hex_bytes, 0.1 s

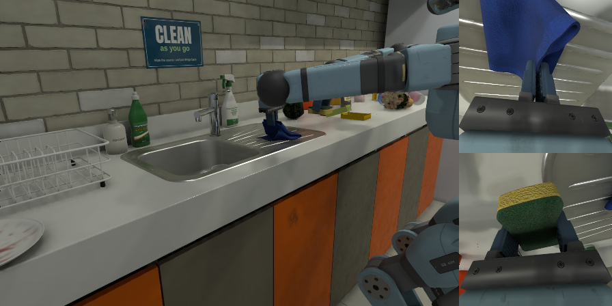R 414 204 1377, -20 98 8, -76 -10 -65, 55. L 171 234 1232, 9 99 7, -78 11 -62, 5. Camera 1228, -1 28 96, 100 4 0

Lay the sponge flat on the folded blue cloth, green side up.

8008048008008008006DC800849852800800800FFF
